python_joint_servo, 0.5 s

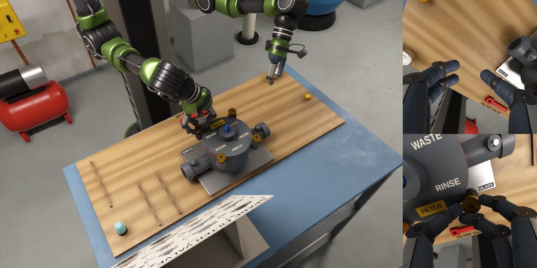R joints -12 8 96 36 -85 119, 517 -61 153, -1 0 -100, -24 -97 0, 7, tips 0 -18 145, 12 21 146, -12 -10 138. L joints 14 3 109 38 -95 117, 496 253 189, 1 0 -100, 53 -85 0, 30, tips 0 24 145, 12 -23 147, -12 -23 146. Torso joints 755. Base. Camera 1060 -338 903, -54 28 -79, 52 86 -5
right.servo_j([-0.211, 0.139, 1.677, 0.620, -1.488, 2.084])
right.gripper.move(0.007)
right.move_thumb(0.000, -0.018, 0.145)
right.move_index(0.012, 0.021, 0.146)
right.move_middle(-0.012, -0.010, 0.138)
left.servo_j([0.236, 0.044, 1.897, 0.660, -1.656, 2.041])
left.gripper.move(0.030)
left.move_thumb(0.000, 0.024, 0.145)
left.move_index(0.012, -0.023, 0.147)
left.move_middle(-0.012, -0.023, 0.146)
torso.move(0.755)
base.move(0.000, 0.000, 0.000)

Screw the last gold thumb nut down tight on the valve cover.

right.servo_j([-0.206, 0.141, 1.676, 0.617, -1.481, 2.083])
right.gripper.move(0.037)
right.move_thumb(0.000, -0.028, 0.145)
right.move_index(0.012, 0.028, 0.146)
right.move_middle(-0.012, 0.026, 0.145)
left.servo_j([0.234, 0.044, 1.898, 0.659, -1.656, 2.043])
left.move_middle(-0.012, -0.022, 0.146)
base.move(0.000, 0.000, 0.001)
